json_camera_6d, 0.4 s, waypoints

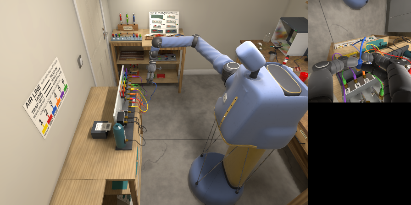R -34 -172 1741, -11 94 33, -17 31 -94, 5, tips 0 -15 157, 15 12 159, -15 13 160. Base. Camera 2076, 0 -73 -69
{"arm": {"position": [-0.034, -0.172, 1.741], "rotation": [0.979, 0.161, -0.129, -0.174, 0.308, -0.935], "gripper": 0.005, "thumb": [0.000, -0.015, 0.157], "index": [0.015, 0.012, 0.159], "middle": [-0.015, 0.013, 0.160]}, "base": [0.000, 0.000, 0.000]}

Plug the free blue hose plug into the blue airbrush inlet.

{"arm": {"position": [-0.044, -0.182, 1.735], "rotation": [0.989, 0.127, -0.077, -0.122, 0.407, -0.905], "gripper": 0.000, "thumb": [0.000, 0.001, 0.147], "index": [0.015, -0.002, 0.151], "middle": [-0.015, -0.002, 0.151]}, "base": [0.000, 0.000, 0.000]}
